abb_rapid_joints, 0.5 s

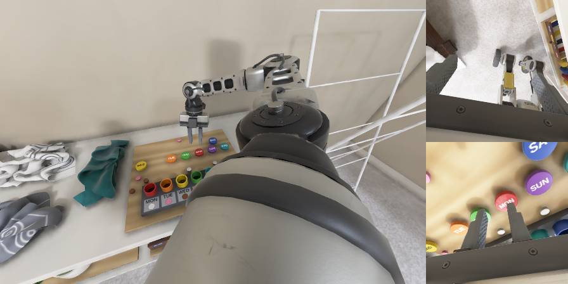R joints 71 90 -88 95 -77 77 -107, 328 -463 74, -9 24 -97, -94 -33 0, 30. L joints -25 126 40 115 123 -85 44, 362 269 305, 0 0 -100, 0 -100 0, 110. Torso joints 413. Base. Head -66 43. Camera 74 -76 491, 30 -67 -68, -91 -41 0
T_ROB_R: MoveAbsJ [70.7,89.8,-87.7,95.3,-77.0,77.1,-107.2], vmax, fine, tool0;
T_ROB_R: g_MoveTo 30.0;
T_ROB_L: MoveAbsJ [-24.5,126.1,39.8,115.2,123.4,-84.8,43.6], vmax, fine, tool0;
T_ROB_L: g_MoveTo 110.0;
Set_torso [412.9];
Set_base [0.0,0.0,0.0];
Set_head [-66.1,43.0];

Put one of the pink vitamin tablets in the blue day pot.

T_ROB_R: MoveAbsJ [74.3,69.6,-89.7,66.3,-75.1,80.5,-115.7], vmax, fine, tool0;
T_ROB_L: MoveAbsJ [-24.5,126.1,39.8,115.3,123.4,-84.7,43.6], vmax, fine, tool0;
Set_base [-0.1,0.0,0.0];
Set_head [-65.9,43.0];
